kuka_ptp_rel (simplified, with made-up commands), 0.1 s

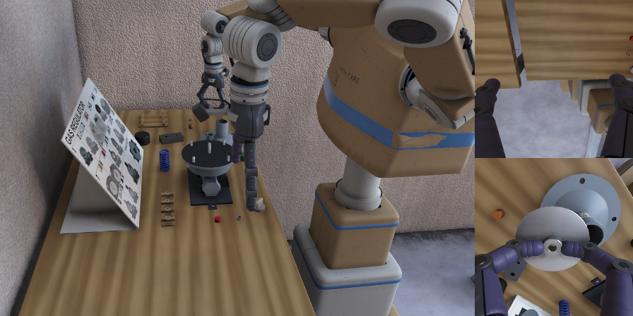R joints 100 65 -116 91 -72 3 -18, 358 -488 107, 0 -1 -100, -68 73 0, 16, tips 0 -18 129, 0 15 130. L joints 137 31 -127 99 -75 36 -120, 398 293 321, 0 0 -100, 0 -100 0, 126, tips 0 75 146, 0 -74 147. Torso joints 550. Base. Camera 531 902 714, -17 -85 -49, -98 16 5

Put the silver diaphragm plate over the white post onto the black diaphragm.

R: PTP_REL {A1 1.14, A2 -3.16, A3 -0.02, A4 3.34, A5 -0.46, A6 0.15, A7 3.52}
R: GRIP(1.4)
